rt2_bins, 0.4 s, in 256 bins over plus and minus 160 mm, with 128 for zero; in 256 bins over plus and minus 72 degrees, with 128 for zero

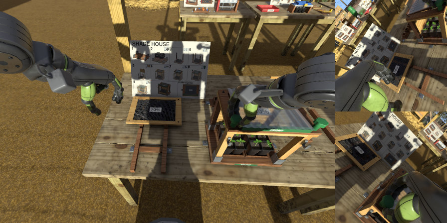R 389 -185 272, -2 1 -100, 98 20 -2, 20, tips 14 27 124, 24 63 125, 6 61 124, -10 43 56, -22 42 51. L 383 175 318, 2 3 -100, -81 58 1, 44, tips 16 -17 124, 24 -76 125, 6 -76 125, -10 -40 66, -21 -39 60. Base. Head 2 48. Camera 100 2 608, 67 3 -74, 4 -100 0

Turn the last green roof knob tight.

0 128 127 129 126 127 50 240 128 128 128 128 128 128 128 128 128 128 128 128 128 128 128 128 129 128 128 128 128 138 128 128 128 128 128 128 128 128 128 128 128 128 128 128 128 128 128 128 128 128
